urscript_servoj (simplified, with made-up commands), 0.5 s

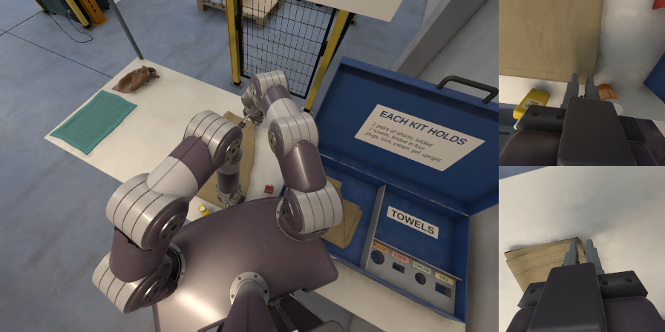R joints 5 69 14 63 -29 24 69, 594 -278 849, 20 -22 -96, -74 -67 0, 18. L joints -54 44 35 109 -2 -7 8, 224 -36 842, 0 -1 -100, -74 -67 1, 16. Torso joints 802. Base. Head -20 64. Camera 1 -23 1657, 41 -15 -90, -34 -94 0
right: servoj([0.0802, 1.1984, 0.2457, 1.1032, -0.5143, 0.4216, 1.2036])
right: rq_move(206)
left: servoj([-0.9394, 0.7622, 0.6034, 1.8938, -0.0339, -0.1272, 0.1375])
left: rq_move(212)
set_torso([0.802])
set_base([0.000, 0.000, 0.0000])
set_head([-0.3483, 1.1155])

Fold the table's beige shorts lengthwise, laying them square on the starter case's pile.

right: servoj([0.0615, 1.1345, 0.2565, 1.1513, -0.5105, 0.4333, 1.2171])
left: servoj([-0.8819, 0.7229, 0.5821, 1.9095, -0.0547, -0.0792, 0.1007])
set_head([-0.3454, 1.1154])
